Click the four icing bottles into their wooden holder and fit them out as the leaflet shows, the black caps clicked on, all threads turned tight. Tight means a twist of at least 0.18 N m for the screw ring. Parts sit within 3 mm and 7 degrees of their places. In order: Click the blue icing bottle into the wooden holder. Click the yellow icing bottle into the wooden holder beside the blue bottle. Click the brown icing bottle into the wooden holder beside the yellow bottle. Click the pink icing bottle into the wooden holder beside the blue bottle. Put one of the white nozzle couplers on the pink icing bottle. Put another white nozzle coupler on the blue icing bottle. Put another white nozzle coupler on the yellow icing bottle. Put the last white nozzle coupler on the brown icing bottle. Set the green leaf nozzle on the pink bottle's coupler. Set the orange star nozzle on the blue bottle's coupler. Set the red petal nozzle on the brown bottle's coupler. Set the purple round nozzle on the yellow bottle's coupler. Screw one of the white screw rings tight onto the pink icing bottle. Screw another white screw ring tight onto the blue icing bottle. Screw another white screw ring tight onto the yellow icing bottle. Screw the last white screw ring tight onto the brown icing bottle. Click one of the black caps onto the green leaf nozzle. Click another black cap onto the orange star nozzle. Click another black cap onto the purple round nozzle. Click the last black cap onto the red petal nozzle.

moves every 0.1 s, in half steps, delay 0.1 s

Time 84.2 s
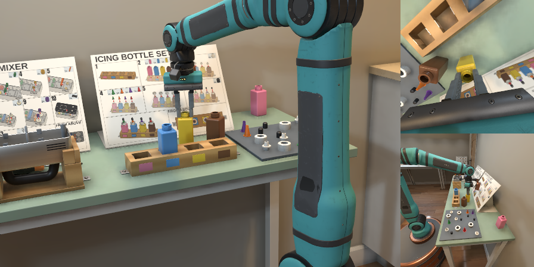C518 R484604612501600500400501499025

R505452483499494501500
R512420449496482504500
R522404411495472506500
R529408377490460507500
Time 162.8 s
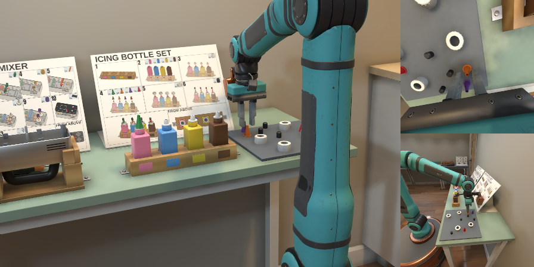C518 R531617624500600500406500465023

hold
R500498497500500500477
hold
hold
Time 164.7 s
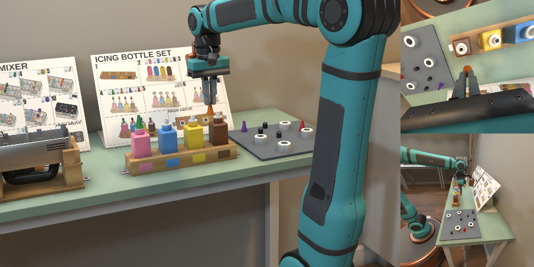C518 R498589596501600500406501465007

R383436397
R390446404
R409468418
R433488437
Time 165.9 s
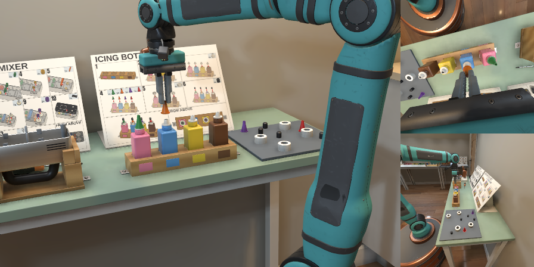C518 R473583574500600499406500465007

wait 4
R503498500
hold
hold
R503510500
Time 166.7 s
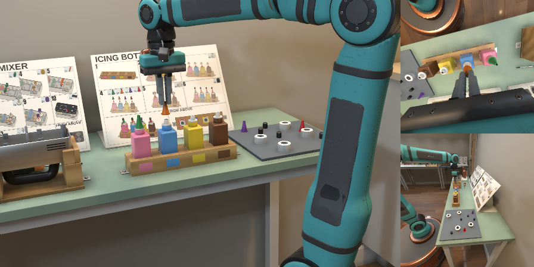C518 R473584574500600500406500465007

R503520500
R503530500
R501530499
R501526499
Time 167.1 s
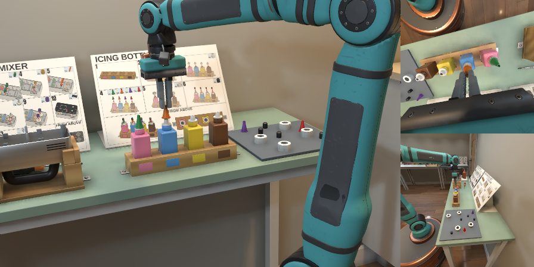C518 R473587574500600499406500465007

R501520499
R501512499
hold
hold
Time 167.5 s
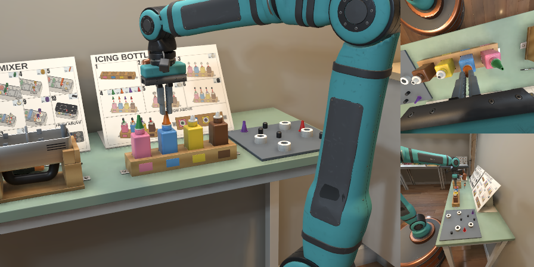C518 R473590574500600500406500465007

hold
R501500499500500500513
hold
hold
hold
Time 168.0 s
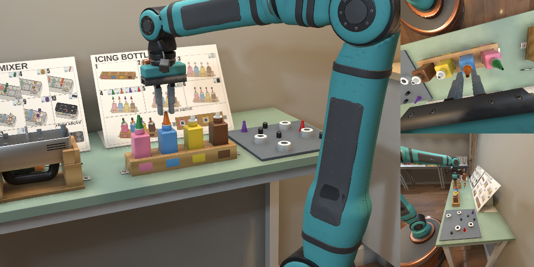C518 R473591574500600500406500465020

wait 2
R501480499
R507466501
R527460512
R553470528
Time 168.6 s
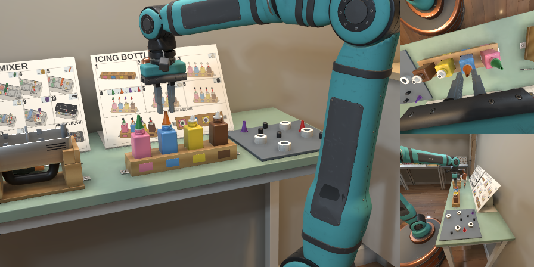C518 R473589574500600500406500465020

R588486549
R617498565
R636508574
R646514578
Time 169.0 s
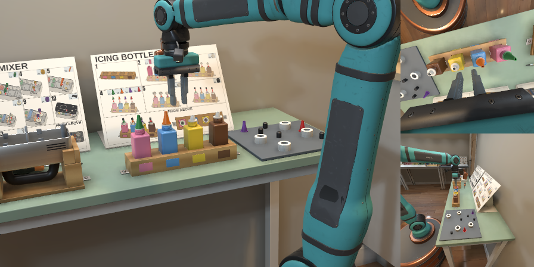C518 R484585580500600499406500465020

R649518581
R650522582501500499503
R650524582
R649528581
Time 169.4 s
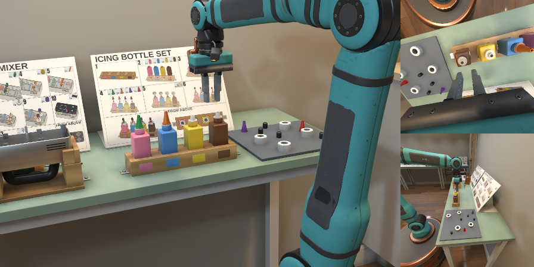C518 R507588593499600499406499465022

R649530581
R649532581
R649532581
R649534581
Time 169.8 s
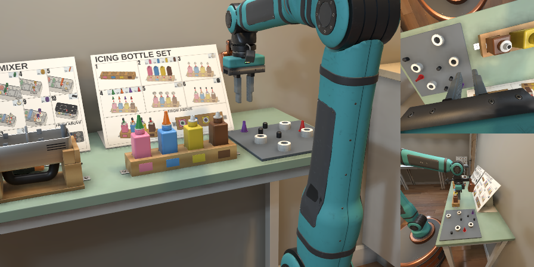C518 R530593606499600499406499465023

R649536581
R647540579503500497500
R642544577
R633548571
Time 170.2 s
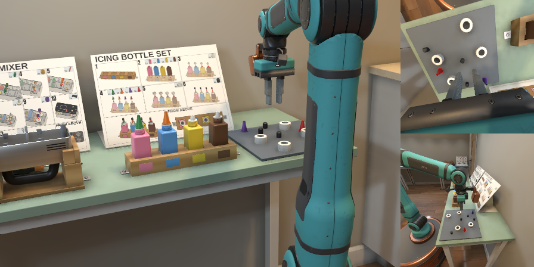C518 R556599620499600499406499465023

R610548558
R582546544
R550542525
R523536510
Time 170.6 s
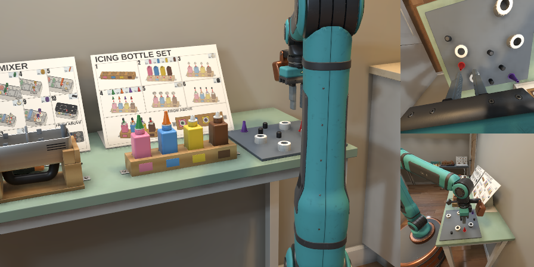C518 R572606629499600500406499465023

R509530503
R501522499
R501516499
R500512497
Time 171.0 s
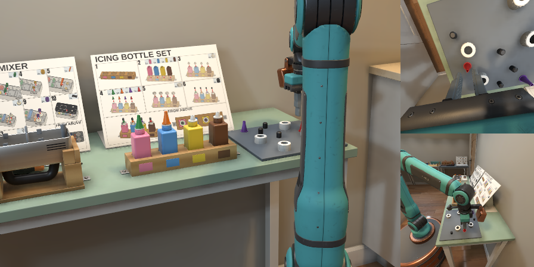C518 R575612631500600500406500465023

hold
hold
hold
hold
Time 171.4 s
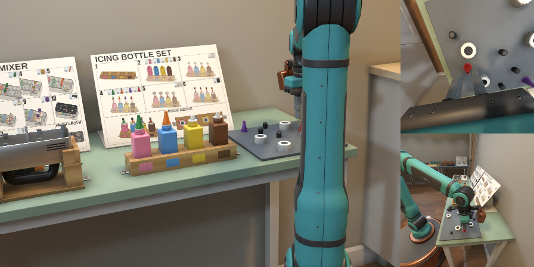C518 R575614631500600500406500465023

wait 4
R499506499
R497514497
R497520497
R500520497
R501514499
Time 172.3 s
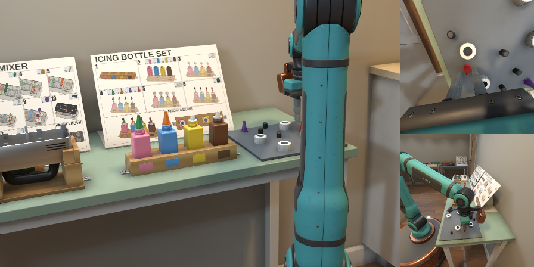C518 R575616630500600500406500465023

hold
hold
R500498497500500500477
hold
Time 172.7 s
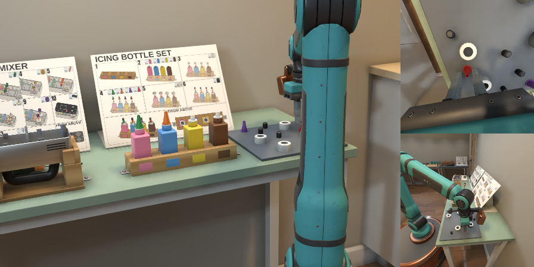C518 R575618631500600500406500465015

hold
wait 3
R493480493
R483462487
R455438469
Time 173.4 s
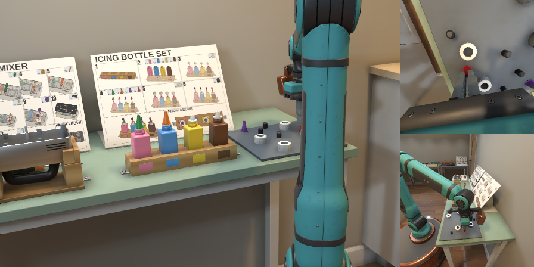C518 R575617630500600500406500465007

R427422449
R398412430
R381410420
R372412414
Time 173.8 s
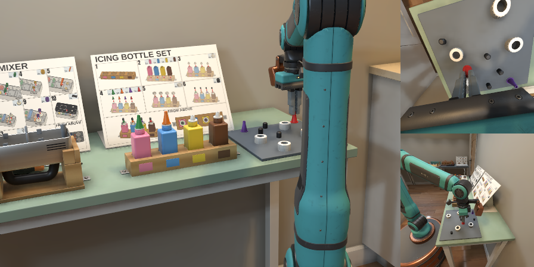C518 R563605623501600500406501465007

R369414412
R366418409
R365420407
R362424408
